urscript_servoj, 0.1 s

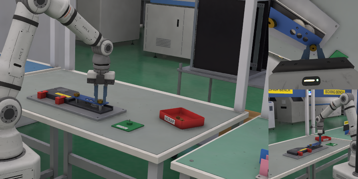R joints -8 14 113 0 53 135, 504 62 68, -1 0 -100, 80 -60 -1, 23. Torso joints 385. Camera -448 -1467 592, 57 78 -25, 81 -58 5
servoj([-0.1399, 0.2431, 1.9759, -0.0032, 0.9329, 2.3607])
rq_move(201)
set_torso([0.385])

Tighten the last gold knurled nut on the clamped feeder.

servoj([-0.1408, 0.2455, 1.9704, -0.0009, 0.9441, 2.8051])
rq_move(227)
